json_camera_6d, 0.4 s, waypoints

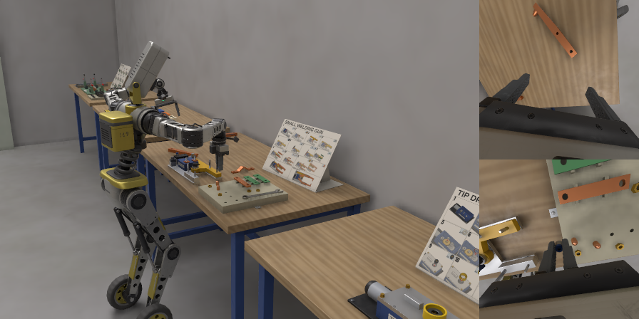R -96 38 2217, 1 95 30, 48 26 -84, 13. L -432 -264 2838, 25 93 27, -97 24 9, 110. Base. Camera 1664, 0 -95 -30
{"right": {"position": [-0.096, 0.038, 2.217], "rotation": [0.879, -0.151, 0.453, 0.478, 0.261, -0.839], "gripper": 0.013}, "left": {"position": [-0.432, -0.264, 2.838], "rotation": [-0.018, 0.285, -0.958, -0.967, 0.238, 0.089], "gripper": 0.110}, "base": [0.000, 0.000, 0.000]}

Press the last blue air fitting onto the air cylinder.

{"right": {"position": [-0.151, -0.016, 2.341], "rotation": [0.875, -0.153, 0.460, 0.485, 0.260, -0.835], "gripper": 0.000}, "left": {"position": [-0.432, -0.264, 2.838], "rotation": [-0.018, 0.284, -0.959, -0.967, 0.239, 0.089], "gripper": 0.110}, "base": [0.000, 0.000, 0.000]}
